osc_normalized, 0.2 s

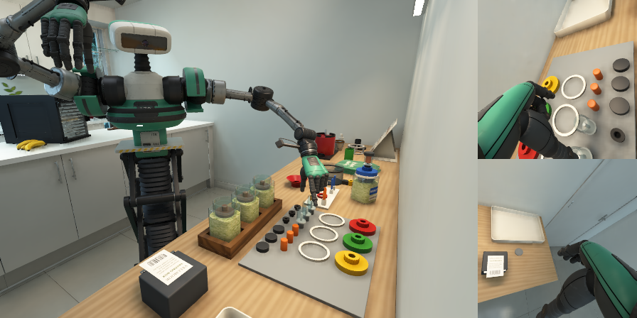R 499 -95 547, 0 0 -100, 100 0 0, 96, tips 15 -12 123, 21 106 124, 4 106 125, -13 107 122, -28 104 102. L 474 522 137, 1 -1 -100, -98 18 -1, 71, tips 15 12 123, 15 -105 124, 6 -43 74, -10 -40 66, -21 -39 59. Base. Camera 1147 64 491, -92 28 -27, 29 96 -1

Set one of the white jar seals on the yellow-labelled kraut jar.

[0.000, 0.000, 0.000, 0.000, 0.000, 0.000, -1.00, 0.000, 0.000, 0.000, 0.000, 0.000, 0.000, 0.000, 0.000, 0.000, 0.000, 0.000, 0.000, 0.000, 0.000, 0.000, 0.187, 0.096, -0.162, 0.001, 0.003, 0.102, -0.48, 0.000, 0.000, 0.000, 0.000, 0.000, 0.000, 0.000, 0.000, 0.000, 0.000, 0.000, 0.000, 0.000, 0.000, 0.000, 0.000, 0.000, 0.000]
